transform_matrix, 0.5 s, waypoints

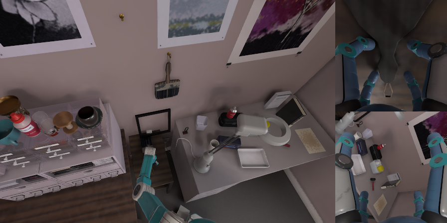R 403 -392 759, 46 84 -29, 89 -40 23, 126, tips 0 -73 123, 72 0 123, 0 72 123, -72 0 123. L 333 594 16, 1 1 -100, 100 2 1, 68, tips 0 40 123, 41 0 123, 0 -41 123, -41 0 123. Camera 25 334 1362, 49 24 -84, 50 -86 4
right matrix: -0.080 0.886 0.457 0.403 0.361 -0.402 0.842 -0.392 0.929 0.232 -0.287 0.759; gripper: 0.126; thumb: 0.000 -0.073 0.123; index: 0.072 0.000 0.123; middle: 0.000 0.072 0.123; ring: -0.072 0.000 0.123
left matrix: -0.019 1.000 0.009 0.333 1.000 0.019 0.007 0.594 0.007 0.009 -1.000 0.016; gripper: 0.068; thumb: 0.000 0.040 0.123; index: 0.041 0.000 0.123; middle: 0.000 -0.041 0.123; ring: -0.041 0.000 0.123

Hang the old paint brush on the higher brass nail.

right matrix: -0.080 0.886 0.457 0.403 0.361 -0.402 0.842 -0.392 0.929 0.233 -0.288 0.759
left matrix: -0.010 1.000 0.008 0.328 1.000 0.010 0.007 0.597 0.007 0.009 -1.000 0.011; gripper: 0.052; thumb: 0.000 0.032 0.123; index: 0.032 0.000 0.123; middle: 0.000 -0.032 0.123; ring: -0.032 0.000 0.123
